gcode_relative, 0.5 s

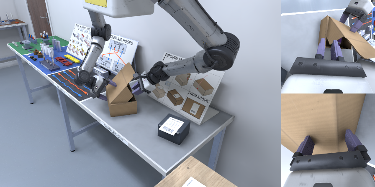R -16 -162 102, -77 28 -58, 54 -20 -82, 92. L -78 24 175, 49 -54 -69, -32 -84 43, 20. Base. Camera 428 813 688, -49 -72 -49, -83 56 0

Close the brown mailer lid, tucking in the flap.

T1 G91 G1 X-0.2 Y0.0 Z0.6 A0.0 B0.0 C0.0 S91.9
T2 G91 G1 X-3.3 Y-6.8 Z21.2 A-33.5 B35.0 C-17.4 S39.7
